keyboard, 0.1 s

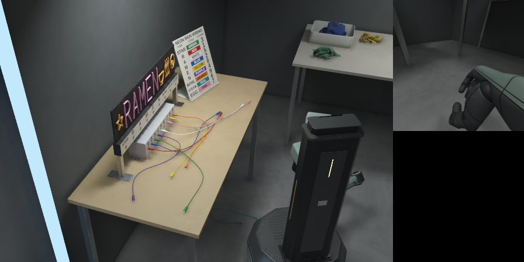R 940 2133 2293, -48 88 3, 0 -3 100, 16, tips 22 31 128, 23 81 131, 8 52 90, -13 48 80. Base. Camera 2305, 0 59 81, 100 0 0

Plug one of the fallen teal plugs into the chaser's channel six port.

> a23 f3 w5 q4
